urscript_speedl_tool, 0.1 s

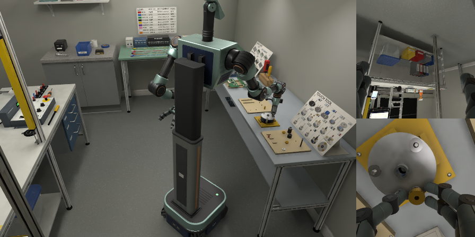R 730 1038 1687, 1 100 0, 38 0 93, 25, tips 0 -22 146, 12 21 147, -12 20 146. L -103 1083 1639, -60 65 -47, 62 0 -79, 126, tips 0 75 145, 12 -74 147, -12 -74 147. Base. Camera 1964, 0 54 84, 100 1 0

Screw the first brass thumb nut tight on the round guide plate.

speedl(in_tool([-0.005, 0.004, 0.006, 0.03, -0.03, -2.10]), a=5) # right
rq_move(205) # right
set_thumb([0.000, 0.000, 0.000]) # right
set_index([0.000, 0.000, 0.000]) # right
set_middle([0.000, 0.000, 0.000]) # right
speedl(in_tool([0.000, 0.000, 0.000, 0.00, 0.00, 0.00]), a=5) # left
rq_move(0) # left
set_thumb([0.000, 0.000, 0.000]) # left
set_index([0.000, 0.000, 0.000]) # left
set_middle([0.000, 0.000, 0.000]) # left
set_base([0.000, 0.000, 0.00])
